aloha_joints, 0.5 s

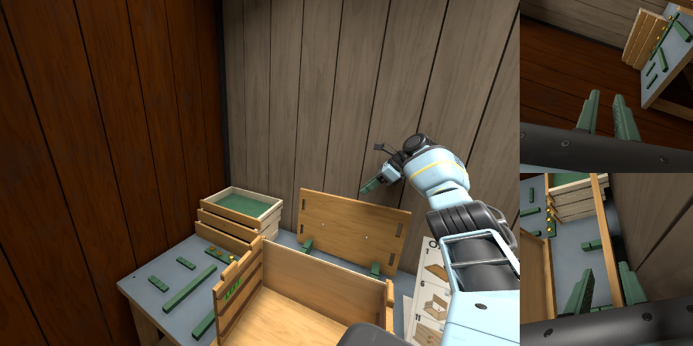R joints 81 79 -13 36 77 -99 -62, 368 -798 332, 60 16 -79, 26 -96 0, 35. L joints 19 53 -22 121 -39 15 6, 452 174 227, 60 -79 12, 1 -14 -99, 20. Torso joints 491. Base. Head -42 18. Camera 117 -62 619, 71 -63 -32, -67 -74 0
[0.323, 0.920, -0.391, 2.117, -0.689, 0.260, 0.106, 0.18, 1.409, 1.372, -0.233, 0.622, 1.336, -1.722, -1.085, 0.32, 0.491, 0.000, 0.000, 0.000, -0.732, 0.321]

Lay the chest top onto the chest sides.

[0.325, 0.919, -0.392, 2.116, -0.689, 0.260, 0.106, 0.18, 1.371, 1.357, -0.229, 0.610, 1.340, -1.688, -1.094, 0.32, 0.491, 0.000, 0.000, 0.000, -0.730, 0.321]
